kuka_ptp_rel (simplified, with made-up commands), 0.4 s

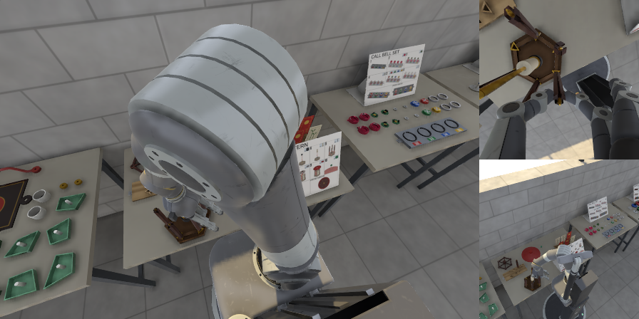R joints -72 13 -31 139 0 39 143, 304 218 980, -3 -6 -100, -50 -86 6, 16, tips 0 -21 175, 30 100 175, 0 18 177, -30 98 176. Torso joints 821. Base. Camera 9 133 1680, 55 -19 -81, -33 -95 0

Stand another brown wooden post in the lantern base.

PTP_REL {A1 2.29, A2 2.25, A3 1.61, A4 0.28, A5 4.18, A6 -2.78, A7 -2.95}
GRIP(1.5)
